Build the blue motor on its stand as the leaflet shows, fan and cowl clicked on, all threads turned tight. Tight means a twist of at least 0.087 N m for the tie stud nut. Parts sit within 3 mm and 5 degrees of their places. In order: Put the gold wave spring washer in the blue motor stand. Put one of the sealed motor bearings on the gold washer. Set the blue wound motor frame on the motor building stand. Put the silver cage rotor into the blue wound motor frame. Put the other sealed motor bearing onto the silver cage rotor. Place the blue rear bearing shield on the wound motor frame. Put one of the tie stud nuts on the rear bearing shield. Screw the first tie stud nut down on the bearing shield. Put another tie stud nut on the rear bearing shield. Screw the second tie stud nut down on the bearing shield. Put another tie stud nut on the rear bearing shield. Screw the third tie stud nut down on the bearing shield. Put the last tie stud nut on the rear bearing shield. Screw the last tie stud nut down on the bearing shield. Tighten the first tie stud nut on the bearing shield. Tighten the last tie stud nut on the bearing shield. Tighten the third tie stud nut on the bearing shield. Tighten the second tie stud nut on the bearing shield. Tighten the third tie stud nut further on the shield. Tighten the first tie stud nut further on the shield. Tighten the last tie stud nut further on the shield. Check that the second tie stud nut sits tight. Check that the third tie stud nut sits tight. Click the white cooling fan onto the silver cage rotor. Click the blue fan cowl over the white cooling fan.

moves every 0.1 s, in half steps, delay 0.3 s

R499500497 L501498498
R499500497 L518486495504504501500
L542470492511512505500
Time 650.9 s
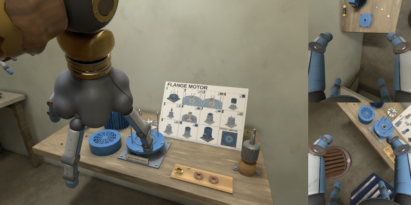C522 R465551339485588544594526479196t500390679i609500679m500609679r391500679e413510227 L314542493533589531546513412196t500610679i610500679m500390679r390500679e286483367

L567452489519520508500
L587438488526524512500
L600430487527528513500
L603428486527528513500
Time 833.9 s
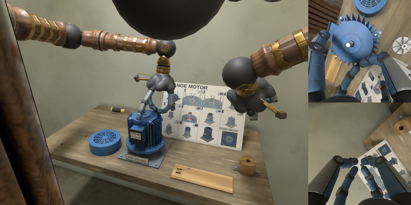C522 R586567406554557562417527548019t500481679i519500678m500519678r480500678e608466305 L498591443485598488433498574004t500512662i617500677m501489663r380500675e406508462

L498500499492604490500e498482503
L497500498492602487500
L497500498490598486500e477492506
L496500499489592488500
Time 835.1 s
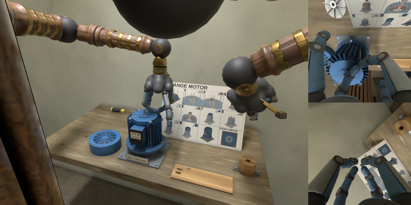C522 R586567406554557562417527548019t500481679i519500678m500519678r480500678e608466305 L499591443494600497592507538004t500511662i616500677m500488663r383500677e402502464

Lt500501500m500499500r499500500
Lt500502500m500498500r499500500
Lt500503500m500497500
Lt500503500m500497500
Lt500506500i507500497m500493500r493500497
Li518500490m500495500r484500491
Lt500504501i520500488r483500490
Li519500488m500497501r486500491
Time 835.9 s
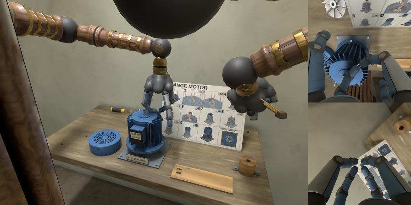C522 R586567406554557562417527548019t500481679i519500678m500519678r480500678e608466305 L499591444494600497592507539009t500514662i616500677m500486663r383500677e402502464

L496482499i513500491m499497501r488500491
L496454499i509500493r491500492e499470504
L475438505509492494500
L437442511524478482500i503500497m500501500r492500493
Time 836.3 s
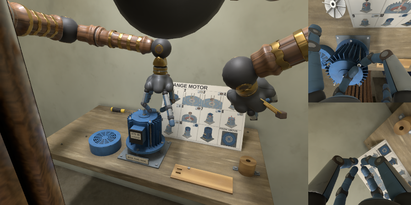C522 R586567406554557562417527548019t500481679i519500678m500519678r480500678e608466305 L499591444494600497592507539018t500519663i636500665m500482662r366500667e402502464

L403460520535466473500m500501500r491500492
L384484524540462464500r492500493
L381496527540460462500i503500497r497500497e353480487
Re502502501 L384500526531460461500i504500496e361464478
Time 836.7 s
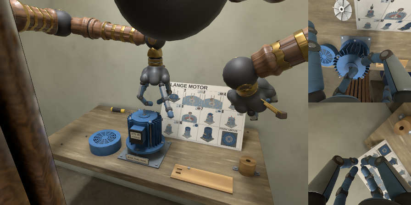C522 R586567406554557562417527548019t500481679i519500678m500519678r480500678e608466305 L493581445500600505589498546020t500519663i645500659m500480663r360500663e392494466

L388500524524462463500e358494464
L391500524514464468500e350528448
L391500526500464474500i503500497e349532434
L389498530493464478500
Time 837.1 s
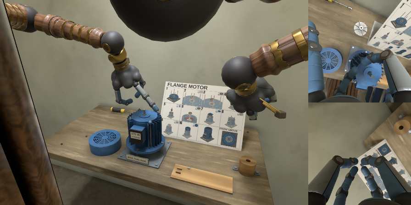C522 R585567406554557562417527548019t500481679i519500678m500519678r480500678e608466304 L469578452521591536566460564019t500519663i643500660m500480663r354500658e360489463

L380500533480462487500
L369500538466458494500i503500497
Re500502507 L373506540455456503500e420458435
L384516538449456512500e450492455
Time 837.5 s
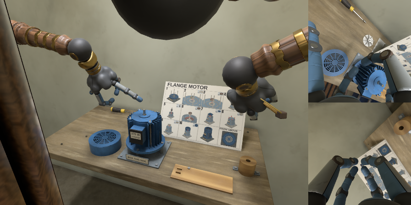C522 R586567406554557562417527548019t500481679i519500678m500519678r480500678e608466304 L446578458528585545536447577019t500519663i642500661m500480663r354500657e327494449

L401546533451460516500i503500497e482524481
L415582527457466517500
L434612521470476516500i503500497
L455630513481484511500i503500497
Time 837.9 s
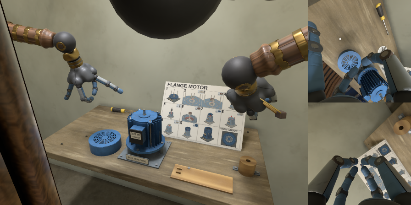C522 R585567406554557562417527548019t500481679i519500678m500519678r480500678e608466304 L418580466515596525507474596019t500519663i641500662m500480663r354500657e307489433

L472630506490490508500i503500497
L486622500494494506500i506500494
L496600499e527554510
L500574500e522540507
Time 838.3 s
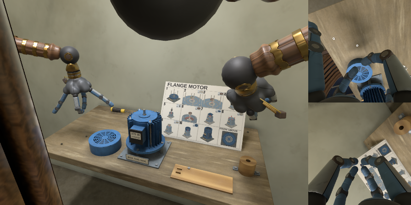C522 R585567406554557562417527548019t500481679i519500678m500519678r480500678e608466304 L403603470503600502489498599019t500519663i640500663m500480663r354500657e308500432

L499542497
hold
hold
hold
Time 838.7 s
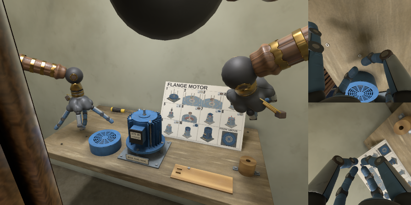C522 R585567406554557561417527548019t500481679i519500678m500519678r480500678e608466304 L400625471501600499486501599019t500519663i640500663m500480663r354500657e312513433

L500500500
L500504500
L503518499502498501500
L503532499
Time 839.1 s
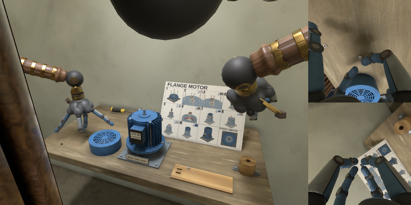C522 R585567406554557562417527548019t500481679i519500678m500519678r480500678e608466304 L400627470501600499486501599019t500519663i640500663m500480663r354500657e312514433

L501540498
L500540500
L501534498
L499526497
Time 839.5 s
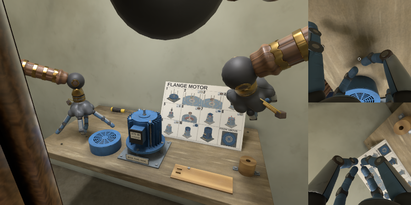C522 R585567406554557562417527548019t500481679i519500678m500519678r480500678e608466304 L401632471500600500485500599019t500519663i640500663m500480663r354500657e314517433

L499512497
hold
Lt500501501i507500494
Li507500493
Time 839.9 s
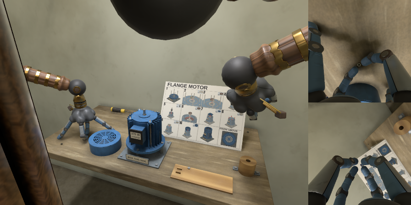C522 R585567406554557562417527548019t500481679i519500678m500519678r480500678e608466304 L401639471500600500485500599019t500519663i640500663m500481663r354500657e316521433

L499502497500500500500t500497501i505500495m500503501
Lt500496501m500504501
Lt500496500i503500497m500504500
L498504499t500495500m500505500
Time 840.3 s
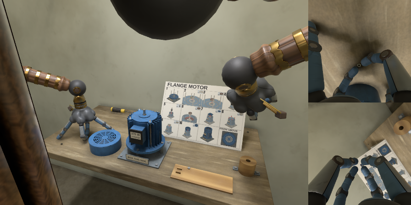C522 R585567406554557562417527548019t500481679i519500678m500519678r480500678e608466304 L401639471500600500485500599019t500519662i644500660m500481662r354500657e316522433

Lt500495500m500504500
Lt500496501m500504501
Lt500501500i504500497m500501500r501500501
Lt500499498i501500499m500504497r506500505
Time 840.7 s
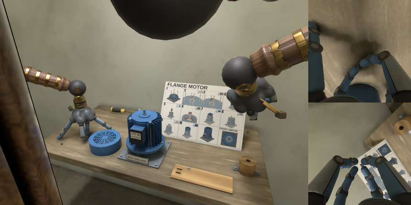C522 R585567406554557562417527548019t500481679i519500678m500519678r480500678e608466304 L401639471500600500485500599008t500514662i642500661m500486662r354500657e316522433

Li496500503r507500506
Lt500497499i492500506m500504498r508500506
Li492500506r508500506
Li492500506m500504498r508500506
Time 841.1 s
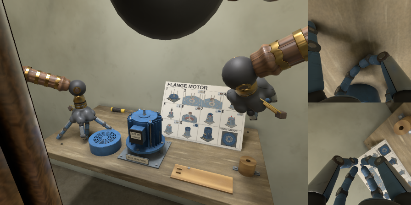C522 R585567406554557562417527548019t500481679i519500678m500519678r480500678e608466304 L401639471500600500485500599005t500512662i644500660m500488662r355500658e316522433

Li492500506r508500506
hold
hold
L499488497i492500506r508500506
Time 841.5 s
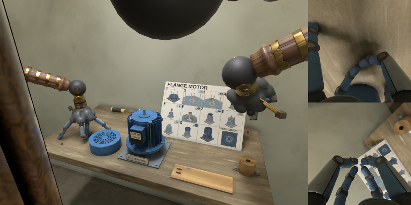C522 R585567406554557562417527548019t500481679i519500678m500519678r480500678e608466304 L401639471500600500485500599005t500512662i638500664m500487662r362500664e316522433

L499470497500498500500
L502444497500494500500t500497498i493500505r508500505
L510424492500486500500
L532420478500462500500i498500501r504500502
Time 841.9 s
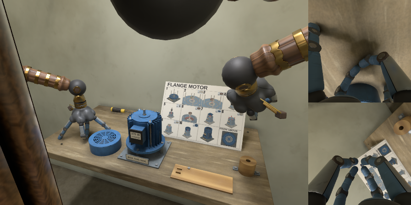C522 R585567406554557562417527548019t500481679i519500678m500519678r480500678e608466304 L401638471500600500485500599004t500511662i635500667m500488662r366500667e316521433

L554424466500438500500m500504497r504500502
L564432461500424500500r504500502
L567440460500420500500i498500501r504500502e532528517
L568446459498420499500
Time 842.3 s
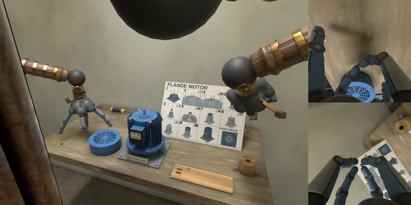C522 R585567406554557562417527548019t500481679i519500678m500519678r480500678e608466304 L404624469500600501471499596004t500511662i628500671m500488662r374500672e313516433

L568448459498420499500
L565450459500420500500i497500501
L566450458500420500500
L566450458498420499500i497500501
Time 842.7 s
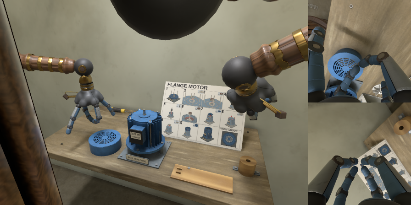C522 R585567406554557562417527548019t500481679i519500678m500519678r480500678e608466304 L419611461500600501423500563004t500511662i627500672m500488662r378500674e319522435

L566448458498420499500i497500501
L566448458500420500500e576538524
L568450459500422500500e580536524
L568450459498422499500e585538520
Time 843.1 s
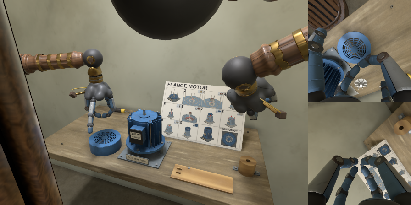C522 R585567406554557561417527548019t500481679i519500678m500519678r480500678e608466304 L433600452500600501400500508004t500511662i623500673m500488662r378500674e330532438

L565450459498422499500e590536516
L564450458500422500500e593532516
L564452458500422500500e595530512
L563466460500424500500e591526507
